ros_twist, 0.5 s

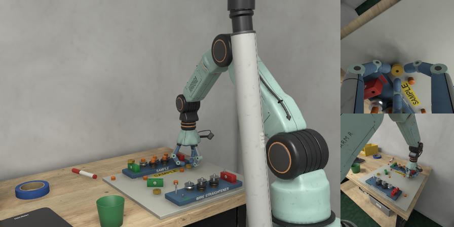R 517 -73 24, -1 0 -100, -53 85 0, 32, tips 0 -24 133, 21 12 132, -21 12 133. Base. Camera -599 803 509, 80 -57 -19, -58 -81 -2

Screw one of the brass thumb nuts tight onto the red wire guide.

twist: {linear: {x: 0.000, y: 0.000, z: -0.009}, angular: {x: 0.00, y: 0.00, z: 0.00}}
gripper: {position: 0.031}
thumb: {thumb_x: 0.000, thumb_y: 0.005, thumb_z: 0.000}
index: {index_x: -0.004, index_y: -0.002, index_z: -0.001}
middle: {middle_x: 0.004, middle_y: -0.003, middle_z: -0.001}
cmd_vel: {linear: {x: 0.000, y: 0.000}, angular: {z: 0.000}}
